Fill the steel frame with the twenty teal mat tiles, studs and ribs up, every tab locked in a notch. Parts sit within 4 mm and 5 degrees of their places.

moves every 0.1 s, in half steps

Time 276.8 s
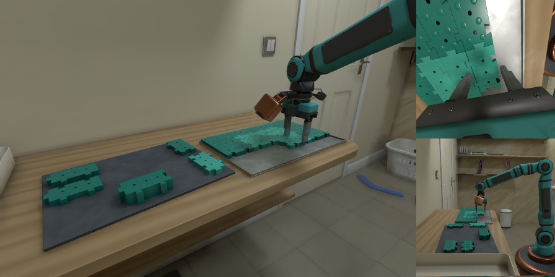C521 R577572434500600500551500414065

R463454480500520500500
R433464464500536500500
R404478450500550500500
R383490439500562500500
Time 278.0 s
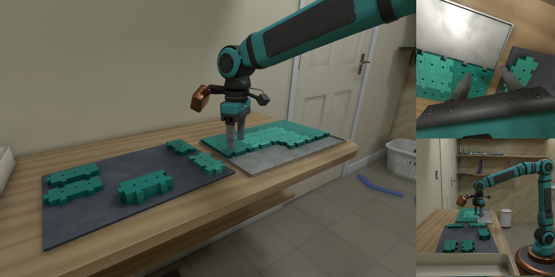C521 R522565407501600501451501413065

R383502439499564503500
R408504453500550503500
R435508466500536503500
R466508481499520502500
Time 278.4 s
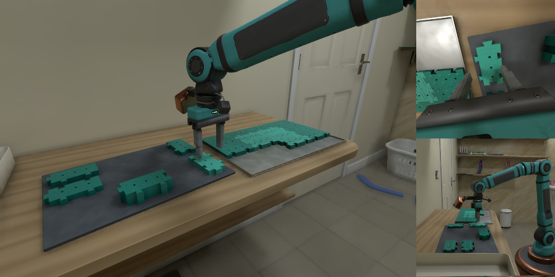C521 R500566396500600500421500439065

R486506492
R497502498
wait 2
R503498500
hold
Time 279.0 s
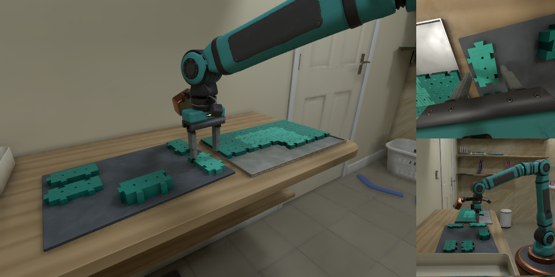C521 R498567395500600500419500442065

hold
hold
hold
R504498501
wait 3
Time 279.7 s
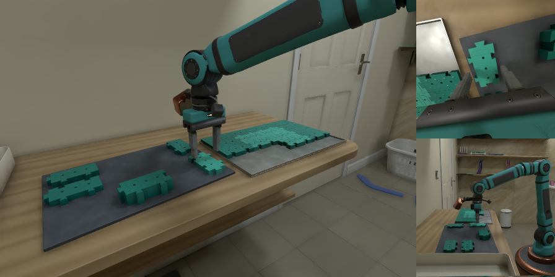C521 R499568395500600500419500442065

R503504500
R503512500
R503520500
R503524500
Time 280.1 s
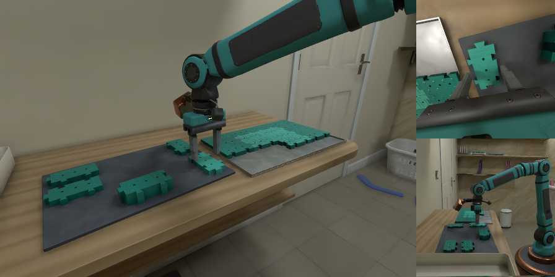C521 R499570395500600500419500442065

R503524500502502501500
R503524500
R501518498
R500512500500500500500
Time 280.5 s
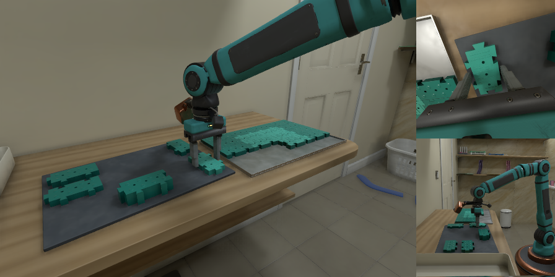C521 R499575395500600500418500442065

hold
hold
R503498500500500500482
hold
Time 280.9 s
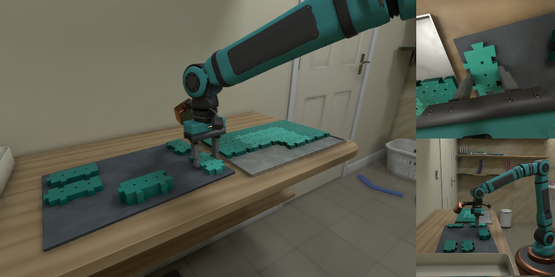C521 R499575395500600500418500442055

hold
hold
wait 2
R503486500
R507474500500496500500
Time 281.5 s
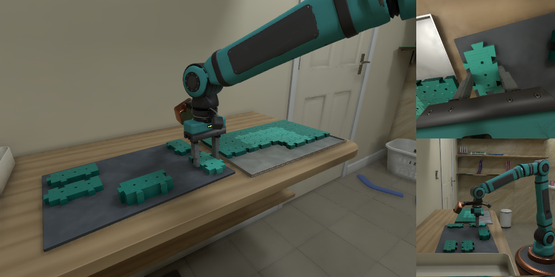C521 R499574396500600500418500442055

R520460507500486500500
R540454516500470500500
R570462530500446500500
R597476543500426500500
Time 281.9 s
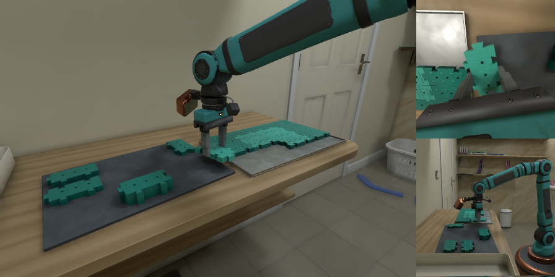C521 R507568399500600500435500424055

R620490551500410500500
R630494557500402500500
R632496558500400500500
R630496556500400500500
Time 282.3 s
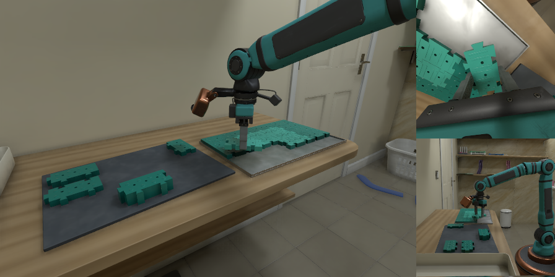C521 R527567408499600500483500401055

R625498553502404498500
R619500552502408498500
R595504542500426498500
R570510531501446498500
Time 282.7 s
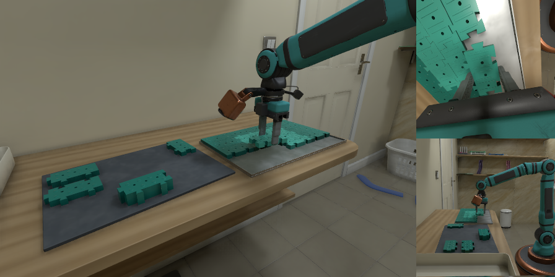C521 R550568418499600500543500410055

R539512517501470498500
R517508507
R504504500
hold
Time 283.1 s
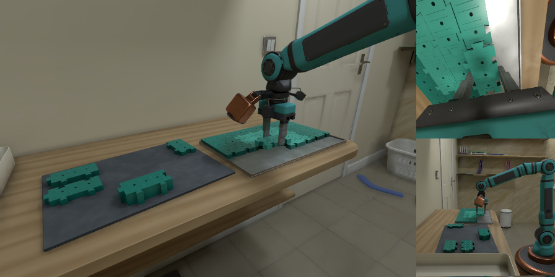C521 R554570420500600500551500414055

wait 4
R501498498500498500500
hold
R499498497
hold
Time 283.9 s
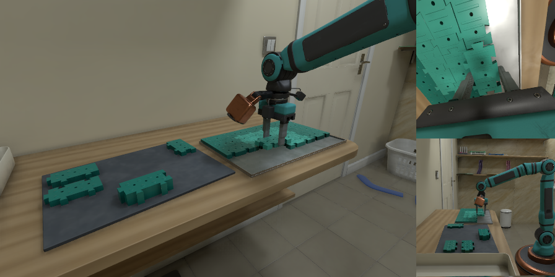C521 R554570420500600500552500415055

hold
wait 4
R500500500
R502504501500502500500
R502508501
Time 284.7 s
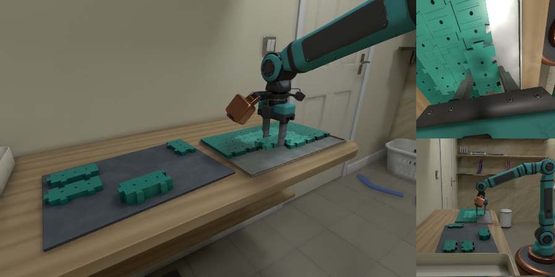C521 R553570420500600500552500414055

R503510499500502500500
R501510498
R501510498
R501510498
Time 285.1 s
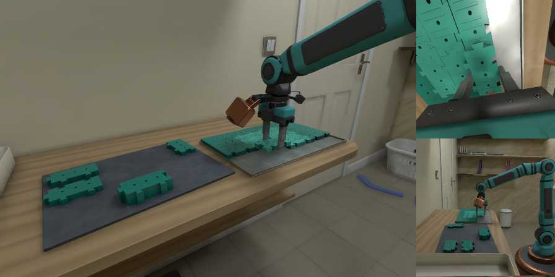C521 R554572420500600500551500414055

R501508498
hold
hold
hold
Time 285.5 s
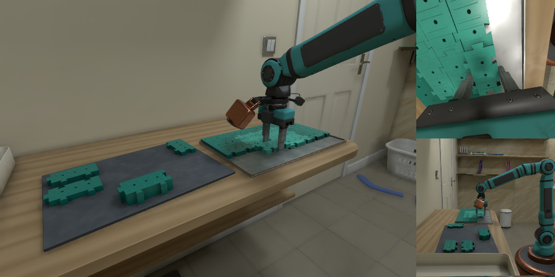C521 R554574420500600500551500414055

R501498498500500500510
hold
hold
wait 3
R501486498
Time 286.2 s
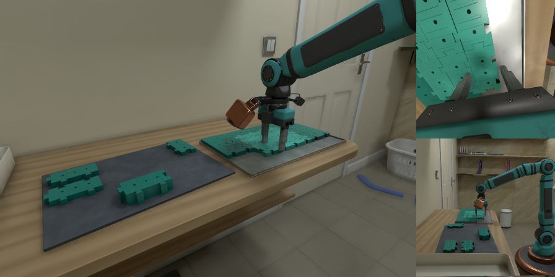C521 R554574420500600500551500414065

R497472498500504500500
R482456491500512500500
R462450482500526500500
R429458467500546500500
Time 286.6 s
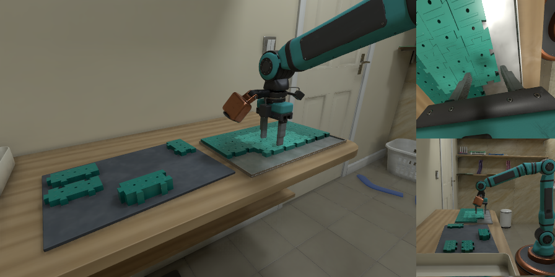C521 R551568419500600500545500410065

R402472455502566501500
R380486445500580500500
R369494441500586500500
R363498439500590502500
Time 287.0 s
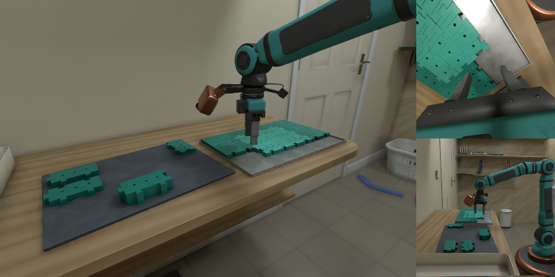C521 R534564412501600500506500400065

R362498438502590502500
R363498437500590502500
R364498439501590502500
R364498440501590502500
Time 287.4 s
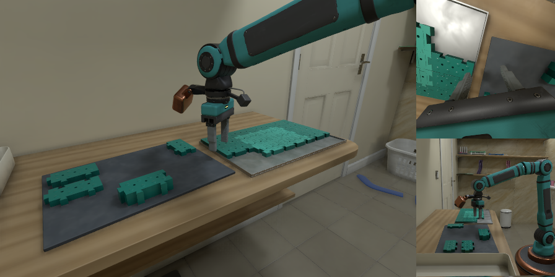C521 R505564399501600500444500417065

R364498439501590502500
R363498440500590503500
R365498440500590503500
R365498441499590502500
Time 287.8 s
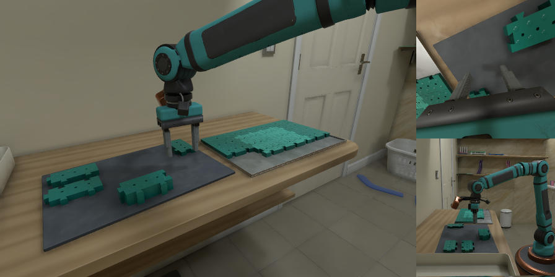C521 R480564388500600500408500461065

R365498440499592502500
R365498440499592502500
R366498439500590502500
R367498439500590500500
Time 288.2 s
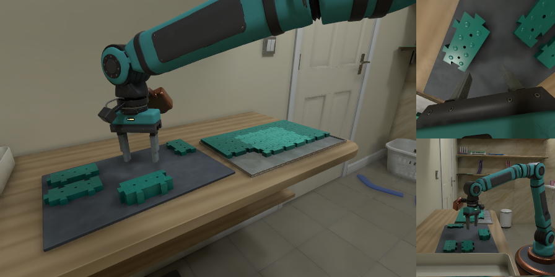C521 R455564377500600501402500518065

R367498442498590500500
R370500443498586501500
R381502449499580503500
R407508458498562501500
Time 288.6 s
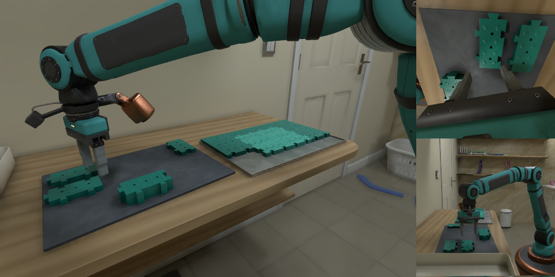C521 R430565367500600501426500567065

R438512470499544501500
R466512483499524501500
R486508492
hold
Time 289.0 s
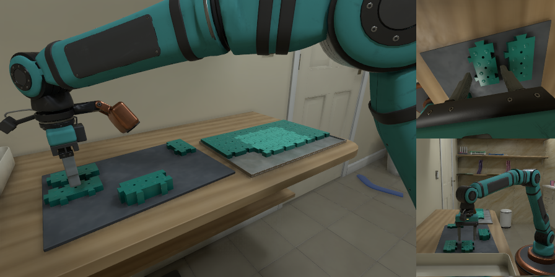C521 R421567363500600500442500581065

R503500500500500500500
hold
hold
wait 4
R504496501
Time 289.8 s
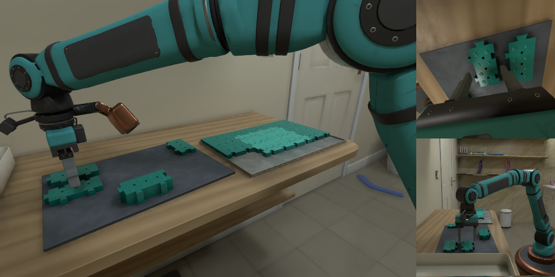C521 R422568363500600500442500581065

hold
hold
hold
R503504500
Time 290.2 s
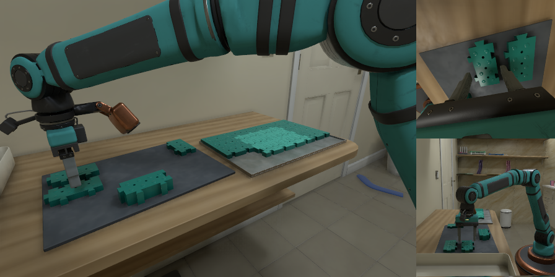C521 R422568363500600500442500581065

R503510500
R502520501
R502524501
R503524500
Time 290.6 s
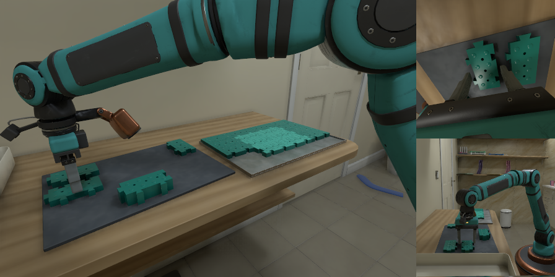C521 R422572363500600500442500581065

R503522500
R503516500
R503510500
hold
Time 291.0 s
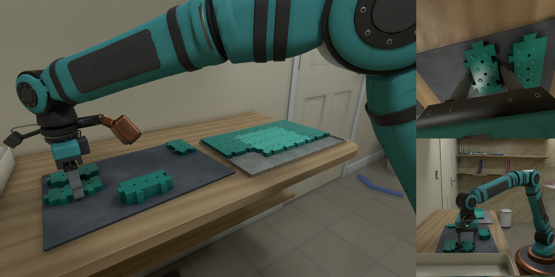C521 R422575363500600500442500581065

hold
R503498500500502500482
hold
hold
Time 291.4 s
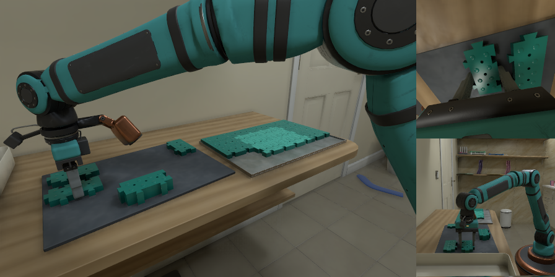C521 R422575363500600500442500582055

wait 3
R503484500500498500490
R506470502500496500500
R518450506499486502500
R538440512499472502500
